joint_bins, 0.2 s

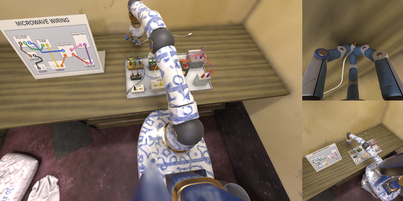R joints -10 61 9 41 -9 67 2, 727 154 867, 19 5 -98, 95 24 19, 6, tips 0 -13 146, 8 6 145, -8 6 145. Torso joints 454. Base. Head -7 66. Camera -1 144 1455, 41 -5 -91, -12 -99 0

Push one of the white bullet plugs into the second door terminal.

131 112 128 158 130 115 133 0 128 128 128 128 128 128 128 128 128 128 128 128 128 128 128
